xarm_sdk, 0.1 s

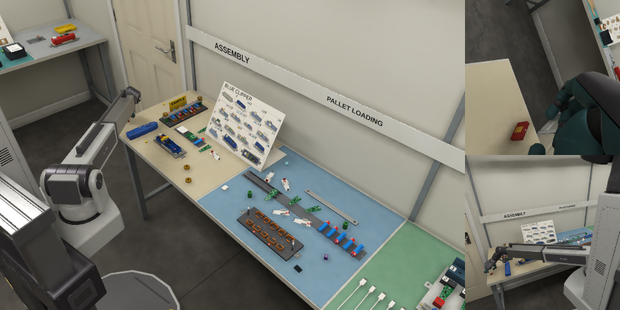R 710 551 859, 33 7 -94, -22 98 0, 16, tips 17 24 104, 17 72 105, 7 37 87, -9 31 78, -18 32 70. Base. Camera -373 -975 2065, 61 45 -65, 59 -81 -1
arm.set_servo_cartesian([709.6, 551.1, 858.9, -180.0, 19.9, -167.5])
arm.set_gripper_position(145)
arm.move_thumb(17.3, 23.6, 104.0)
arm.move_index(16.9, 72.3, 105.1)
arm.move_middle(6.7, 36.6, 86.5)
arm.move_ring(-8.6, 31.3, 78.2)
arm.move_little(-18.5, 32.3, 70.4)
base.move(0.0, 0.0, 0.0)

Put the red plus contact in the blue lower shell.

arm.set_servo_cartesian([708.3, 556.7, 833.3, -179.9, 19.9, -163.9])
arm.set_gripper_position(148)
arm.move_thumb(16.4, 23.3, 104.0)
arm.move_index(17.0, 71.9, 105.2)
arm.move_middle(6.7, 36.4, 86.1)
arm.move_ring(-8.5, 31.5, 77.0)
arm.move_little(-18.4, 32.3, 70.9)
base.move(-0.1, 0.1, 0.0)
